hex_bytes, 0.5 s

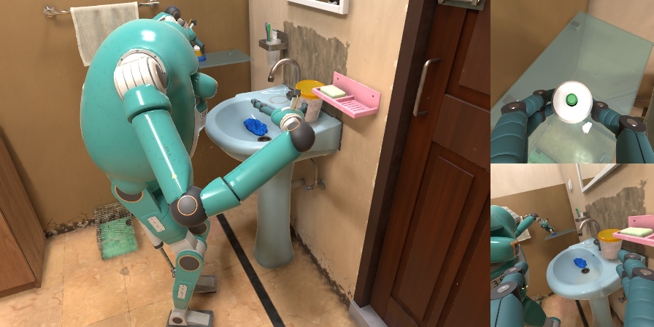R 86 411 981, -12 7 99, 97 21 10, 126, tips 0 -75 146, 12 74 147, -12 74 147. L -248 456 1816, 37 82 44, 78 -1 -63, 34, tips 0 25 145, 12 -24 146, -12 -28 146. Base. Camera 1434, -2 53 85, 100 4 0

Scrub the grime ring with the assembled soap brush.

80080080080080080000080080080080080080080080080083180D7BA800800800DF380080680E80080080080080A7F4800800800
